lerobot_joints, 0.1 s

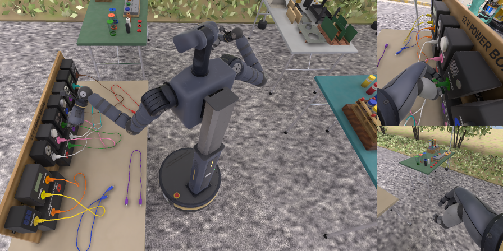R joints -19 51 46 128 74 -80 41, 407 -398 1117, 18 50 -85, 94 -34 0, 13, tips 15 27 124, 16 67 126, 6 43 74, -10 40 66, -22 39 60. L joints 21 13 28 98 -44 -103 124, 431 605 986, 42 53 -73, 88 -43 20, 4, tips 13 -35 124, 15 -63 126, 7 -45 62, -10 -43 56, -22 -42 51. Torso joints 783. Base. Camera -515 529 2057, 43 -37 -82, -59 -80 6
{"right_j1.pos": -19.3, "right_j2.pos": 50.8, "right_j3.pos": 46.3, "right_j4.pos": 128.3, "right_j5.pos": 73.7, "right_j6.pos": -79.9, "right_j7.pos": 41.0, "right_grip.pos": 14, "right_thumb_x.pos": 15.1, "right_thumb_y.pos": 27.2, "right_thumb_z.pos": 123.9, "right_index_x.pos": 15.6, "right_index_y.pos": 67.4, "right_index_z.pos": 125.8, "right_middle_x.pos": 6.1, "right_middle_y.pos": 43.2, "right_middle_z.pos": 74.4, "right_ring_x.pos": -10.1, "right_ring_y.pos": 40.0, "right_ring_z.pos": 66.5, "right_little_x.pos": -21.7, "right_little_y.pos": 39.3, "right_little_z.pos": 60.1, "left_j1.pos": 21.1, "left_j2.pos": 12.9, "left_j3.pos": 28.1, "left_j4.pos": 97.6, "left_j5.pos": -44.1, "left_j6.pos": -103.0, "left_j7.pos": 123.7, "left_grip.pos": 4, "left_thumb_x.pos": 13.0, "left_thumb_y.pos": -35.2, "left_thumb_z.pos": 123.8, "left_index_x.pos": 15.1, "left_index_y.pos": -62.7, "left_index_z.pos": 126.3, "left_middle_x.pos": 6.7, "left_middle_y.pos": -44.9, "left_middle_z.pos": 62.4, "left_ring_x.pos": -9.8, "left_ring_y.pos": -43.0, "left_ring_z.pos": 55.7, "left_little_x.pos": -21.8, "left_little_y.pos": -42.1, "left_little_z.pos": 50.7, "t1.pos": 782.7, "forward.pos": 0.0, "left.pos": 0.0, "turn_left.pos": 0.0}

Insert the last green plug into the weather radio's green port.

{"right_j1.pos": -19.2, "right_j2.pos": 50.8, "right_j3.pos": 46.1, "right_j4.pos": 128.4, "right_j5.pos": 73.6, "right_j6.pos": -79.8, "right_j7.pos": 41.2, "right_grip.pos": 13, "right_thumb_x.pos": 15.2, "right_thumb_y.pos": 27.1, "right_thumb_z.pos": 123.9, "right_index_x.pos": 15.6, "right_index_y.pos": 67.1, "right_index_z.pos": 125.0, "right_middle_x.pos": 6.0, "right_middle_y.pos": 43.2, "right_middle_z.pos": 74.5, "right_ring_x.pos": -10.2, "right_ring_y.pos": 40.1, "right_ring_z.pos": 66.2, "right_little_x.pos": -21.4, "right_little_y.pos": 39.3, "right_little_z.pos": 60.1, "left_j1.pos": 20.9, "left_j2.pos": 12.9, "left_j3.pos": 28.2, "left_j4.pos": 97.9, "left_j5.pos": -44.0, "left_j6.pos": -102.9, "left_j7.pos": 123.5, "left_grip.pos": 8, "left_thumb_x.pos": 12.0, "left_thumb_y.pos": -32.2, "left_thumb_z.pos": 123.8, "left_index_x.pos": 14.1, "left_index_y.pos": -66.7, "left_index_z.pos": 126.3, "left_middle_x.pos": 6.7, "left_middle_y.pos": -44.9, "left_middle_z.pos": 62.3, "left_ring_x.pos": -9.9, "left_ring_y.pos": -43.1, "left_ring_z.pos": 55.4, "left_little_x.pos": -21.5, "left_little_y.pos": -42.1, "left_little_z.pos": 50.8, "t1.pos": 782.6, "forward.pos": -0.1, "left.pos": 0.0, "turn_left.pos": 0.0}
